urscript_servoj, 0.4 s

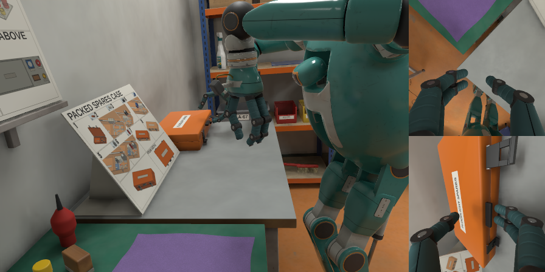R joints 54 82 -64 140 19 -80 -80, 447 -313 93, 71 -19 -67, -65 18 -74, 63, tips 0 -41 146, 12 40 147, -12 39 147. L joints 76 82 -53 107 -84 95 -20, 446 331 188, 0 0 -100, 44 -90 -1, 32, tips 0 25 145, 12 -24 147, -12 -24 147. Torso joints 464. Base. Camera 601 974 400, -9 -95 -30, -99 13 -9
servoj([0.9338, 1.4308, -1.1226, 2.4453, 0.3273, -1.3904, -1.4000]) # right
rq_move(127) # right
set_thumb([0.000, -0.041, 0.146]) # right
set_index([0.012, 0.040, 0.147]) # right
set_middle([-0.012, 0.039, 0.147]) # right
servoj([1.3289, 1.4317, -0.9206, 1.8671, -1.4705, 1.6507, -0.3497]) # left
rq_move(191) # left
set_thumb([0.000, 0.025, 0.145]) # left
set_index([0.012, -0.024, 0.147]) # left
set_middle([-0.012, -0.024, 0.147]) # left
set_torso([0.464])
set_base([0.000, 0.000, 0.0000])

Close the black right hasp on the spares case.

servoj([0.7753, 1.7481, -1.1141, 2.4750, 0.1981, -1.0962, -1.2956]) # right
rq_move(128) # right
servoj([1.3295, 1.4306, -0.9214, 1.8666, -1.4717, 1.6517, -0.3493]) # left
set_index([0.012, -0.024, 0.146]) # left
set_base([0.000, 0.000, 0.0001])
